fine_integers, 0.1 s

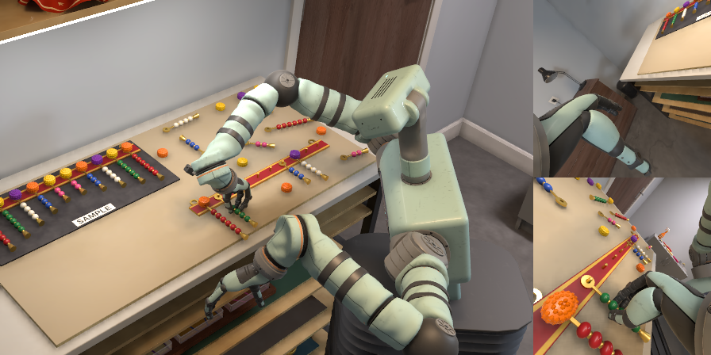R 496 -100 24, -1 0 -100, -71 -70 1, 10, tips 13 27 105, 18 49 106, 3 51 105. L 476 374 181, 0 0 -100, -96 -29 0, 81, tips 13 10 103, 18 -89 104, 3 -90 105. Base. Camera 485 1325 1227, -3 -79 -61, -100 -3 9
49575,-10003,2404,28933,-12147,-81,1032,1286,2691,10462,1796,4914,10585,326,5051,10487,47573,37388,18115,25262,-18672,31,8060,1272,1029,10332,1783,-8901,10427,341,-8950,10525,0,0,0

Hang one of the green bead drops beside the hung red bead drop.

49585,-9996,2424,28938,-12143,-73,0,1452,4040,10062,1695,3930,10243,337,4674,10346,47572,37392,18113,25265,-18674,25,8060,1271,1029,10332,1784,-8901,10427,341,-8950,10525,1,9,4
